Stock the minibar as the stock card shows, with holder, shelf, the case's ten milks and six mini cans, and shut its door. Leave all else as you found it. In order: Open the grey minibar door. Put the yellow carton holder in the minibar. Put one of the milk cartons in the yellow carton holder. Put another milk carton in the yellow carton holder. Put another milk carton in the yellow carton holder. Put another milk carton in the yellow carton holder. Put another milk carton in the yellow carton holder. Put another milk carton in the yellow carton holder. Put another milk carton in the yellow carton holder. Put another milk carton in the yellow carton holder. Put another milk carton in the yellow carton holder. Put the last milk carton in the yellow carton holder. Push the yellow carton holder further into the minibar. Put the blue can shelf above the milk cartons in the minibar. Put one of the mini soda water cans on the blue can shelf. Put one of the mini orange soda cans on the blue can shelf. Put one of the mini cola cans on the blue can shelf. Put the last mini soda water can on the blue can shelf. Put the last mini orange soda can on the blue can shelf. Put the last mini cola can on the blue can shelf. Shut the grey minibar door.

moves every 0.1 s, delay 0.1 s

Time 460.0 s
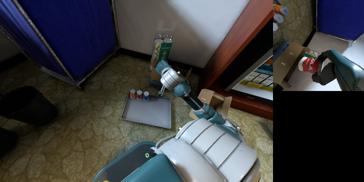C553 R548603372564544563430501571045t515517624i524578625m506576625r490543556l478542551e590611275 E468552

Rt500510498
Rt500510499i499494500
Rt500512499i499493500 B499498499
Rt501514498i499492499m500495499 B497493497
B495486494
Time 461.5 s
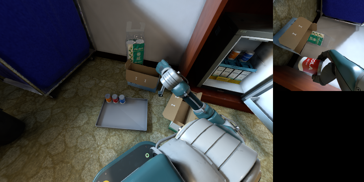C553 R548603372565544562430501572045t515517624i524578625m506576625r490543556l478542551e590611276 E468552

B476440471
Rt500514498 B476440472
B476440472
B477442472
B478445473
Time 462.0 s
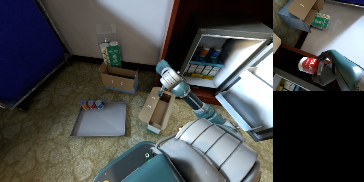C553 R548603372565544562430501572045t515517624i524578625m506576625r490543556l478542551e590611276 E468552

B480448475
B481451477
B483456480
B485462482
B488468485
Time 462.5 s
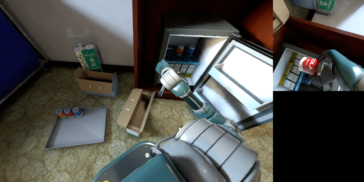C553 R547603372565544562430501572045t515517624i524578625m506576625r490543556l478542551e590611276 E468552

B490473487
B492479490
B495487494
B498494497
hold
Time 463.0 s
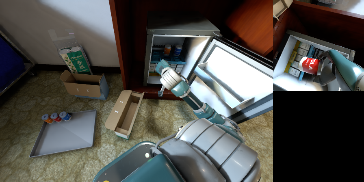C553 R547603372565544562430501572045t515517624i524578625m506576625r490543556l478542551e590611276 E468552

hold
hold
Re493509497
Re483520494
Re476525493
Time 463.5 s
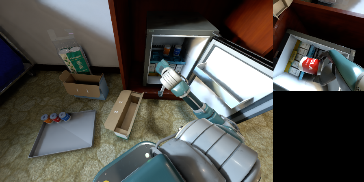C553 R548603372565544562430501572045t515517624i524578625m506576625r490543556l478542551e589612275 E468552

R500498500e473525493
Re473522494
hold
Rt501513498
hold
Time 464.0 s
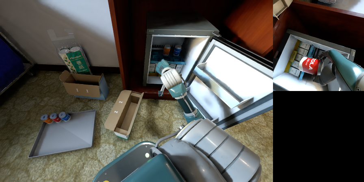C553 R548603372565544562430501572045t515517624i524578625m506576625r490543556l478542551e577623273 E468552

hold
R500500525502491505500e506495505
R501501551503482509500e515485513
R504501561504479511500
R503500561505479512500
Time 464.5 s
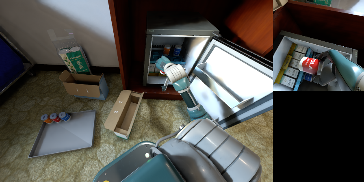C553 R548604387550547573419494559045t516517624i524578625m506576625r490543556l478542550e580620276 E468552

R502500559504483510500
R501500557503489507500
R499499556502495504500e499472541
R498499554e488478542
R498499549e483481539
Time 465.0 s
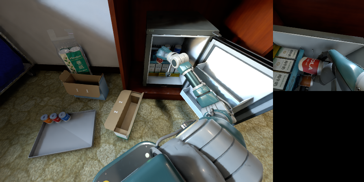C553 R547605419527548583411480540045t516517624i524578625m506576625r490543556l478542550e587603293 E468552

R499499544e480484535
R500500538e479487530
R501501534e478489526
R502501532e476491525
R501501531
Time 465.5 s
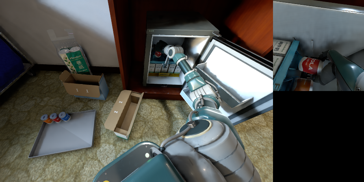C553 R548607441526548583411480540045t516517624i524578625m506576625r490543556l478542550e576596311 E468552

R501501531
R501500529
R499499517
R498498505
hold
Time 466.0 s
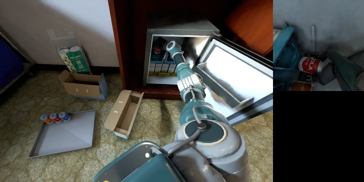C553 R548608454526548584410480540045t516517624i524578625m506576625r490543556l478542550e562590323 E468552

hold
hold
hold
R500498498
R500498497
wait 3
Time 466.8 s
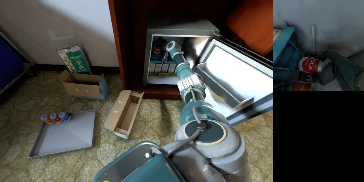C553 R548608454526548584410480540045t516517624i524578625m506576625r490543556l478542550e562590323 E468552

R498500501502500502500
R497504503503500503500
R497506502
R499505499t499513498
R502502495
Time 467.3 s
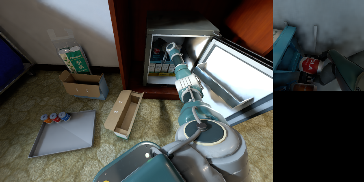C553 R547610455525547585411477539045t516517624i524578625m506576625r490543556l478542550e559591324 E468552

R502501494499500500500
R500499498495500498500
R497501503491500495500
R497501505492500495500
R497501504494500497500
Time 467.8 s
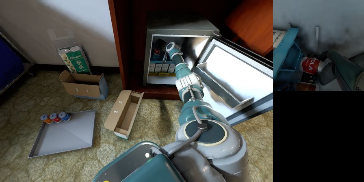C553 R547612454526552581410482540045t515517624i524578625m506576625r490543556l478542550e559589325 E468552

R498499501497500498500
Rt501512498
hold
hold
R502499498t501506500i499496500m500497500
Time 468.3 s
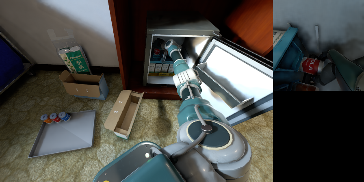C553 R547613456528556578410487541045t515517624i524578625m506576625r490543556l478542550e556585328 E468552

R504500497t499500500i500500501m500500501
Rt500499500i500501500m500501500
Rt499498500i500501500m500501500
Rt500498500i500501499m500502499
R500498497t500497500i500502500m500503500
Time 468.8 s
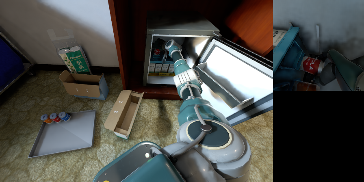C553 R548613455528555578410487541049t515515624i524581626m506577626r490543556l478542550e557586327 E468552

R499494486t500492500i500508500m500509500r500499502l500499503
R498491473i500507500r500497504
R497492462500502499500i500504500r500498506l501498506
R495493456500505497500i500499500r500499503l501499503
R494495450500508496500r500500502e536511468
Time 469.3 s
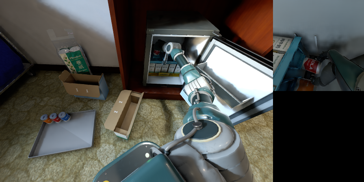C553 R547610443531555578411489544065t514508624i524588626m506586626r490540561l478540555e570590319 E468552

R494495447500511495500r500500502l500500502e525518467
R496494444501513494500e518522468
R497494441502514493500r500500502e512523469
R498493439502514492500r500500502l500500502e508523470
R499493438501514492500r500500502
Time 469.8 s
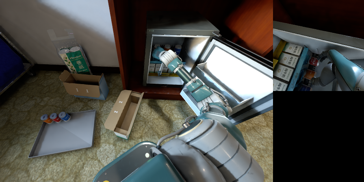C553 R545607413552548570421497561064t514507624i524586626m506587626r490541564l478539558e584600301 E468552

R501494438501511495500r500500502
R503494438500506497500
R505494437499503499500l501500501
R506493438
R505495456
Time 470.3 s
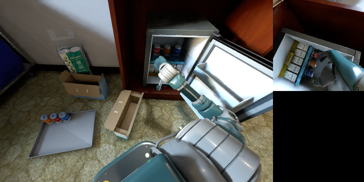C553 R546604379563544564429500570064t514507624i524586626m506587626r490540566l479539559e591606284 E468552

R503498481
hold
R501500500500501499500
hold
R500499500
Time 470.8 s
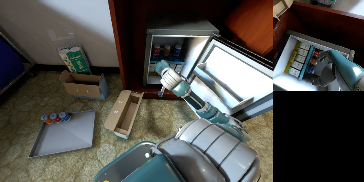C553 R547603371564544563429501571064t514507624i524586626m506587626r490540566l479539560e593608276 E468552

B501502502
B504508506
B508517511
B512526517
B515533523
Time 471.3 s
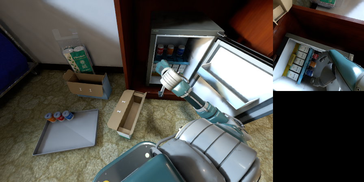C553 R547603372564544563429501571064t514507624i524586626m506587626r490540566l479539560e594608276 E468552

B518539528
B520545532
B522551535
B524556538
B526559541
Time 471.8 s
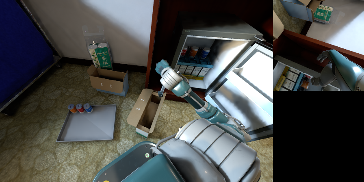C553 R547603372564544563429501571064t514507624i524586626m506587626r490540566l479539560e597608275 E468552

B527562543
B528564544
B528564544
B527563544
B526562543
